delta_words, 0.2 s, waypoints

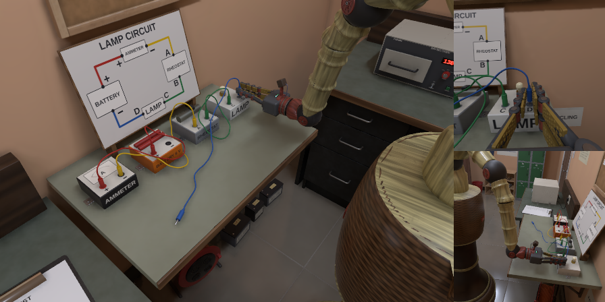R 56 625 1051, -76 5 65, 65 0 76, 11. Base. Camera 710, 0 66 75, 100 0 0

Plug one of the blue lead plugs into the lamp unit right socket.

R right 1 down 10 near 2 tipright 1 close 11 B500500500
